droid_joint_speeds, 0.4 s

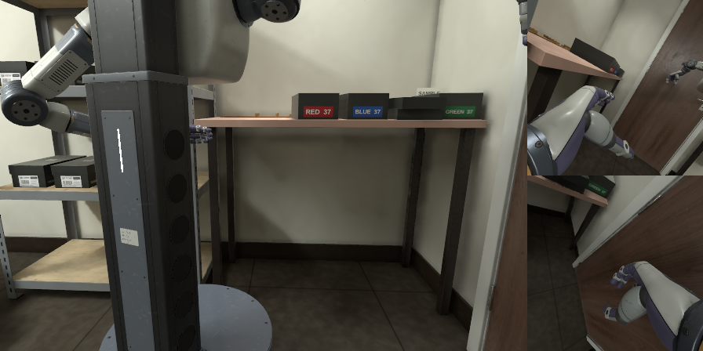R joints 65 131 -66 99 100 -64 -1, 212 -707 1006, -20 -5 -98, 87 -47 -16, 43, tips 15 18 124, 24 76 125, 6 76 125, -10 40 67, -21 39 60. L joints -37 37 -4 115 131 -57 -46, 237 123 764, -30 -93 -23, -87 36 -34, 96, tips 15 12 123, 21 -106 124, 4 -106 125, -13 -107 122, -28 -104 102. Torso joints 601. Base. Camera -587 -462 854, 90 37 -21, 38 -92 0

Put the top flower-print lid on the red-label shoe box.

[-0.13, -0.12, 0.03, 0.07, -0.65, 0.39, -0.36, 0.54, 0.000, 0.000, 0.000, 0.000, 0.000, 0.000, 0.000, 0.000, 0.000, 0.000, 0.000, 0.000, 0.000, 0.000, 0.000, 0.00, 0.00, 0.00, 0.00, 0.00, 0.00, 0.00, 0.00, 0.000, 0.000, 0.000, 0.000, 0.000, 0.000, 0.000, 0.000, 0.000, 0.000, 0.000, 0.000, 0.000, 0.000, 0.000, 0.000, 0.000, 0.000, 0.000]
